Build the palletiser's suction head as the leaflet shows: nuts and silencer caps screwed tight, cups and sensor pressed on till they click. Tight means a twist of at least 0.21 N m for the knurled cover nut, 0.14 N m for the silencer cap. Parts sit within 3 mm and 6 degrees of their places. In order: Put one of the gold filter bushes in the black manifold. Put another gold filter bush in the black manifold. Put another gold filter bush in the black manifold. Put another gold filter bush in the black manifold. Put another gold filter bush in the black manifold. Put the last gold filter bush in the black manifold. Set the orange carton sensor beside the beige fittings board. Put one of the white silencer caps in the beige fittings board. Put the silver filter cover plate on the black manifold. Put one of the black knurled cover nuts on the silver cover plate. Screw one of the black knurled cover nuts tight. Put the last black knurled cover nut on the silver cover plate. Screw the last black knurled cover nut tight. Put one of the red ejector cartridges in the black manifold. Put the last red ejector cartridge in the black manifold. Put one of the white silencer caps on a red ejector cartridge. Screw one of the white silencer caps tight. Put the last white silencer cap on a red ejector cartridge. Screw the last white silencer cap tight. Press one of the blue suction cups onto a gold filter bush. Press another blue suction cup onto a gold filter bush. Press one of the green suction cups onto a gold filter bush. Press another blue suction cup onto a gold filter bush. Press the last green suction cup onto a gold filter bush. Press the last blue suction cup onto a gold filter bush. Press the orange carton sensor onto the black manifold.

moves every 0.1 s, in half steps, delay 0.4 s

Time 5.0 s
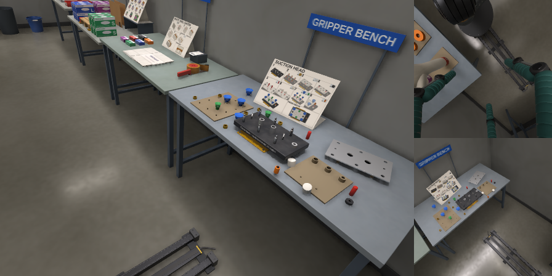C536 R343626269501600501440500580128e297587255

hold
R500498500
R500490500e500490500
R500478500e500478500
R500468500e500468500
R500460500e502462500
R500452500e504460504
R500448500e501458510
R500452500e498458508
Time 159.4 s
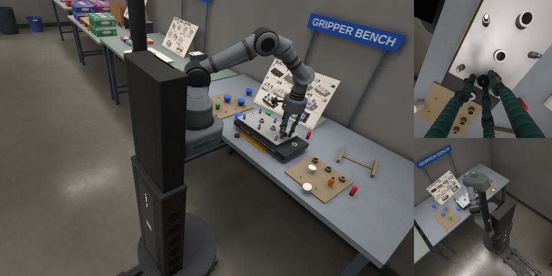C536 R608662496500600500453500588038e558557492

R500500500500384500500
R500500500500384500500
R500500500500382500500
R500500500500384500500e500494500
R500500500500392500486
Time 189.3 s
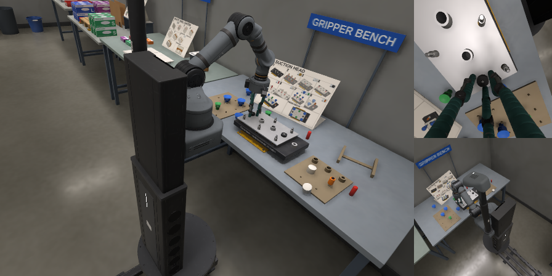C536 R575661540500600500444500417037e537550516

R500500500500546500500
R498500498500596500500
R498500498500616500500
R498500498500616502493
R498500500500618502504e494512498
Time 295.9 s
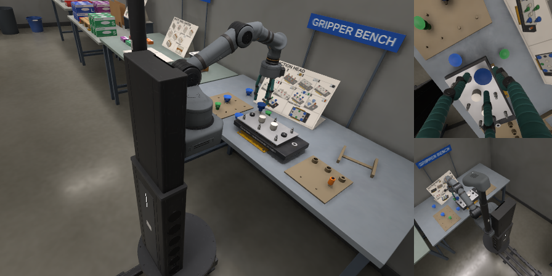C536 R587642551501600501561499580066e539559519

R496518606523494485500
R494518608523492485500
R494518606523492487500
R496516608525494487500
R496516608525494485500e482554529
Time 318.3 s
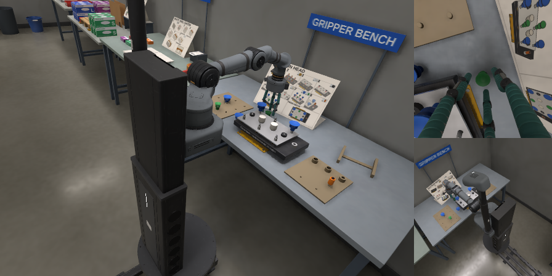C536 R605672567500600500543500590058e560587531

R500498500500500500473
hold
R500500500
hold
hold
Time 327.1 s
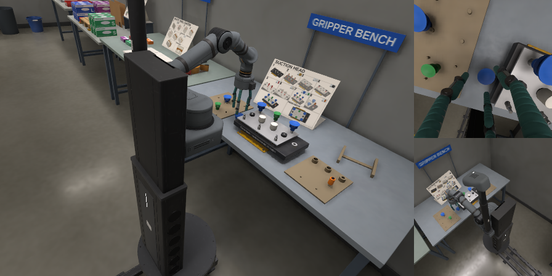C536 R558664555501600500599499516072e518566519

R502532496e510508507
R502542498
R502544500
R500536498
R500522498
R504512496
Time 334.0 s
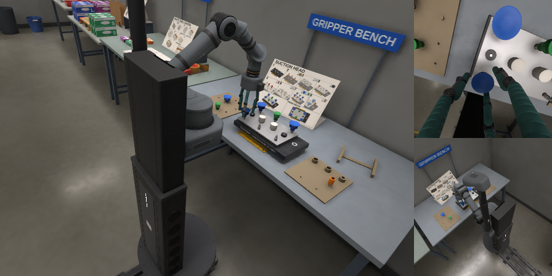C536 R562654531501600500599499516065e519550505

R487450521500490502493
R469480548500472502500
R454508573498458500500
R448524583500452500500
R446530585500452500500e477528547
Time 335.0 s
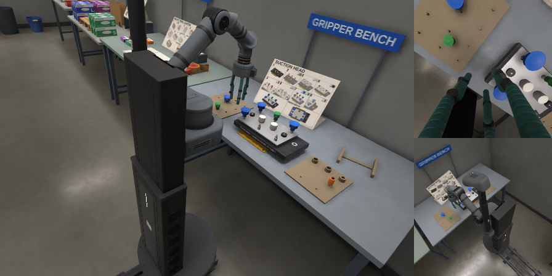C536 R551646550500600499586500551058e511548514

R456530570502460500500
R467530552502470502500
R482526531504484502500
R495522512504494500500
R500514502
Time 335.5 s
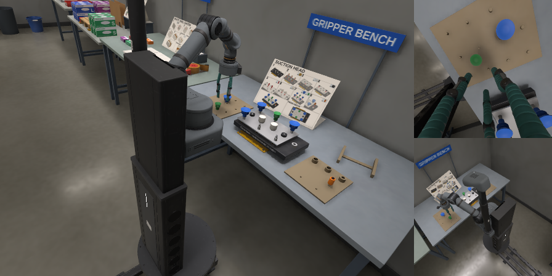C536 R536655573501600499554501584058e506557529

hold
hold
hold
hold
hold
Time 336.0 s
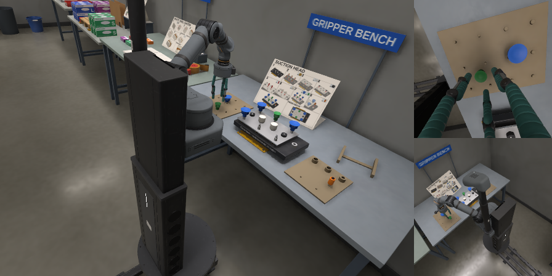C536 R531661581501600500541500591058e505562535

R498518494
R495534488
R493542488
R498540496
R500532498
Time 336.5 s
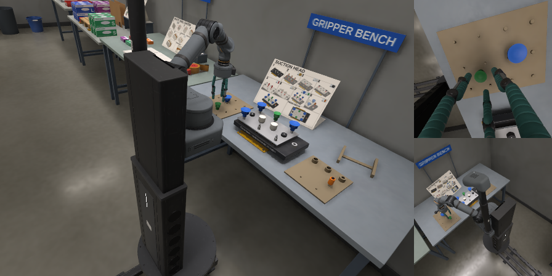C536 R531661581501600501541499591058e505562535

R500522500e498520500
hold
hold
hold
R502500500500500500473
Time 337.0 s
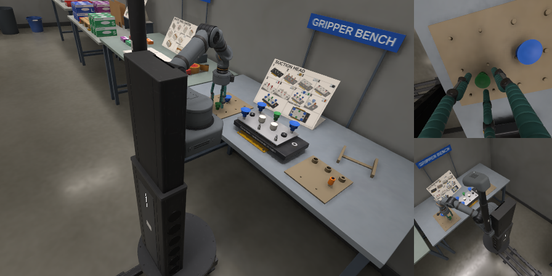C536 R530672579500600500541500591058e505567536

hold
R500500500
hold
hold
hold
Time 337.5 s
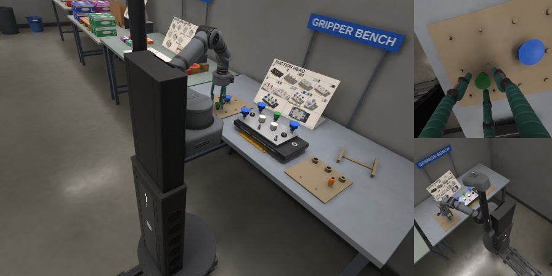C536 R530672579500600500541500591055e505568535

hold
R500500500500500500493
R500498500500500500504
R500482500
R502464498
R506448492
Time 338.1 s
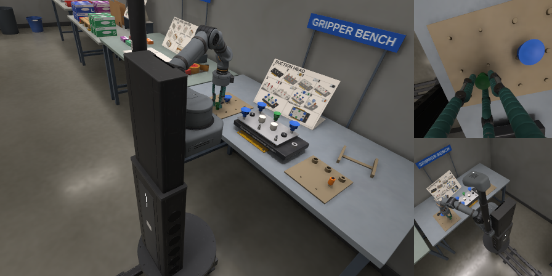C536 R530672579500600500541500591036e505568535

R511438483
R524438469
R535444450
R547452435
R554460425
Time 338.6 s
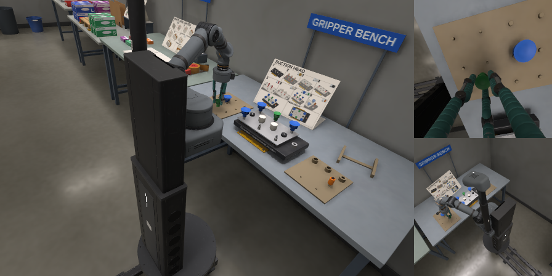C536 R530665578501600501541499591036e504563533

R556466419
R558466417
R558466419e522476455
R558466419e522480455
R558466421
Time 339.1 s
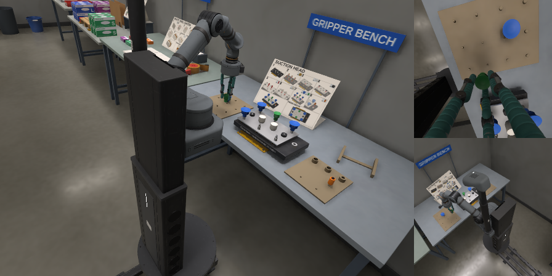C536 R541651564501600501541499591036e507551522

R558466421
R558466419
R558466419
R558468419
R556472421
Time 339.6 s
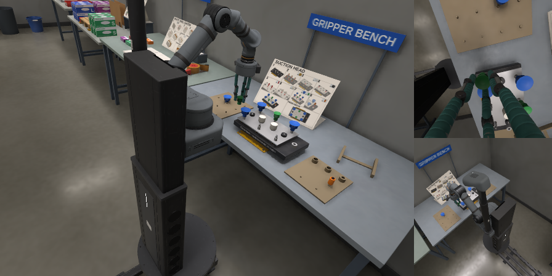C536 R556641541500600501541499591036e514543509

R548492431
R539514446
R528532462e523520487
R517542477
R507546490
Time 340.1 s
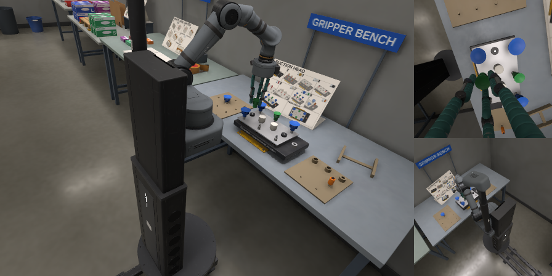C536 R572632519500600501541499591036e521538499

R502544496
R500534500
R498522500
R498510500
hold
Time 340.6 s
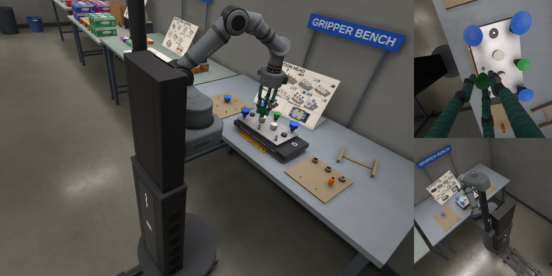C536 R579640509500600500541500591036e528542496

R500500500
hold
hold
hold
hold
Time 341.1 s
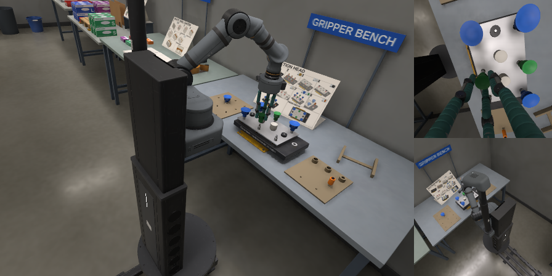C536 R579646509500600500541500591036e529544496

R500508500
R502516500
R502520500
R502516500
R500512500
R498510500
R500506500
hold
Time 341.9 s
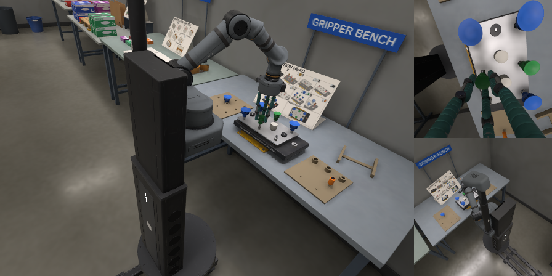C536 R579649509500600500541500591036e530546496

R500500500
hold
R500502500
R500506500
R500510500
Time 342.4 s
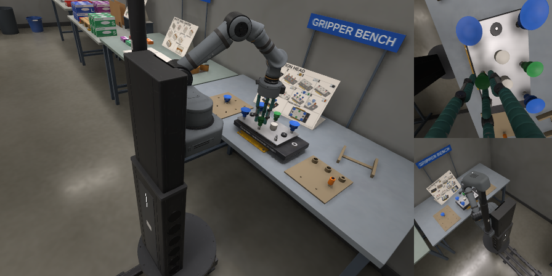C536 R579651509500600500541500591036e531547496

R500512500
R500512500
hold
hold
R500504500
R500502500
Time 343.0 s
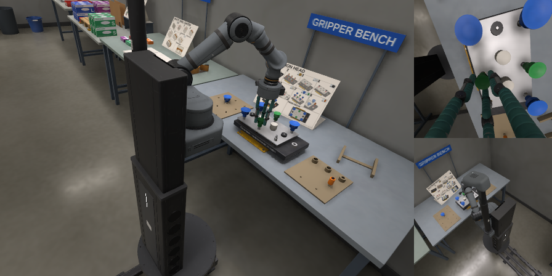C536 R579653509500600500541500591036e532547496

R500498500
R502496500
hold
hold
R502496500500500500515
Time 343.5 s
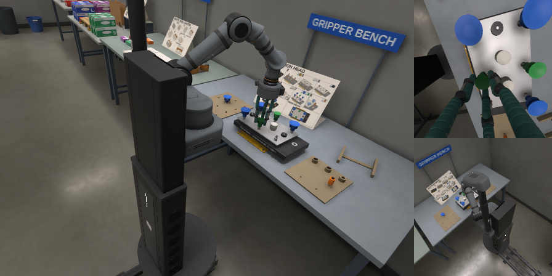C536 R579653509500600500541500591036e531547496

hold
hold
hold
hold
hold
R498492500
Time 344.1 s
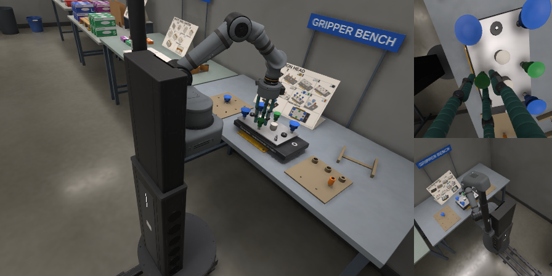C536 R579652509501600500541499591045e531547496

R498474500
R498458504500500500521
R495450514
R486462539
R476488569e482506531
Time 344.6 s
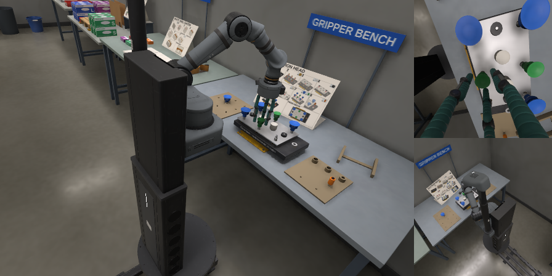C536 R579651509500600500541500591051e531547496

R469508588
R465514594
R467512596
R467512596
R467512594
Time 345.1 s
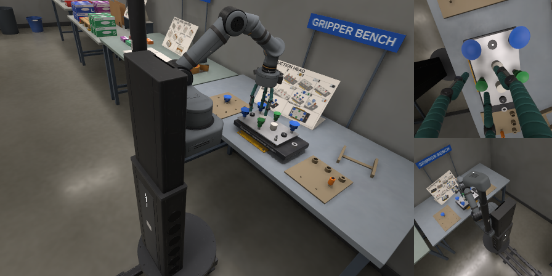C536 R575643520500600500541500591072e526543500

R465514596502498500500
R467514594e489530551
R467512594e489536553
R465512596
R467514596
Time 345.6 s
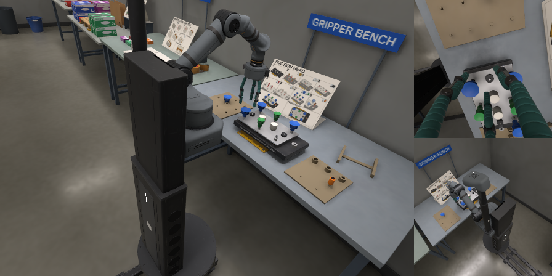C536 R566646547500600500541500591072e523548514

R469514596
R469514594502498500500
R467514594
R467512596
R471514590
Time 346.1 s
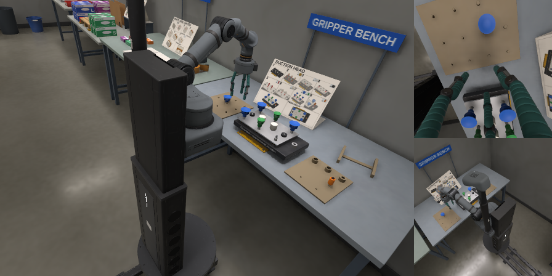C536 R557650573500600499540500591072e520557529

R476516579
R483522557
R492534530
R499536510
R502526502
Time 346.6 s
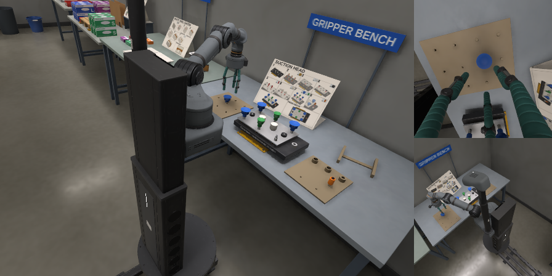C536 R548653598501600499540501592072e521569546

R504514500
R502506502
R502502502500500500500
R500500500
hold
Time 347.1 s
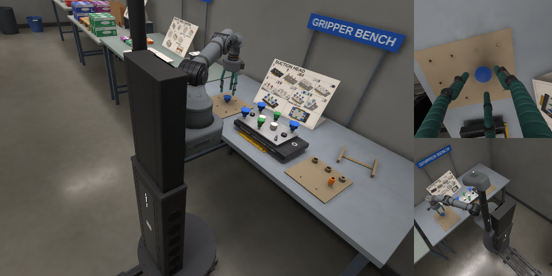C536 R546661604500600500540500592072e522578551

R500498500
Re500506500
hold
hold
hold
